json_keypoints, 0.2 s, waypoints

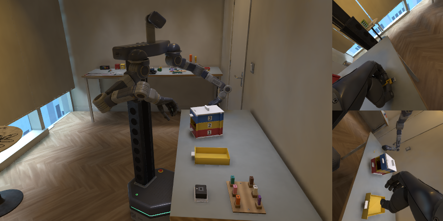R 356 -312 1092, 42 13 -90, -4 99 13, 33, tips 15 23 124, 21 71 126, 4 71 125, -12 71 121, -28 74 109. L 327 434 841, 0 0 -100, 85 53 0, 4, tips 18 -33 106, 18 -59 109, 6 -44 67, -10 -40 60, -21 -40 55. Base. Camera 955 -1284 1570, -50 78 -36, 85 53 -4
{"right": {"points": [305.5, -327.8, 1199.4, 357.4, -338.5, 1088.4, 355.4, -285.9, 1095.2], "thumb": [15.3, 22.8, 124.5], "index": [20.6, 71.2, 125.7], "middle": [4.2, 70.6, 125.0], "ring": [-12.3, 71.2, 121.5], "little": [-27.7, 73.5, 109.3]}, "left": {"points": [326.2, 434.6, 960.7, 336.6, 440.7, 840.7, 316.7, 428.3, 840.7], "thumb": [18.0, -32.6, 106.5], "index": [18.1, -58.7, 108.6], "middle": [6.2, -43.5, 67.4], "ring": [-9.8, -40.0, 59.9], "little": [-21.3, -39.8, 54.5]}, "base": [0.0, 0.0, 0.000]}

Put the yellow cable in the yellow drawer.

{"right": {"points": [305.8, -327.6, 1199.4, 357.6, -338.2, 1088.5, 355.7, -285.7, 1095.2], "thumb": [15.8, 23.6, 124.2], "middle": [4.2, 70.7, 124.9], "ring": [-13.0, 71.4, 121.2], "little": [-27.2, 73.6, 109.1]}, "left": {"points": [326.2, 434.9, 963.2, 335.1, 440.1, 843.2, 318.1, 429.5, 843.2], "thumb": [17.9, -38.4, 103.7], "index": [20.1, -49.9, 103.4], "middle": [6.2, -43.5, 64.4], "ring": [-9.8, -41.0, 56.9], "little": [-21.3, -40.8, 52.5]}}
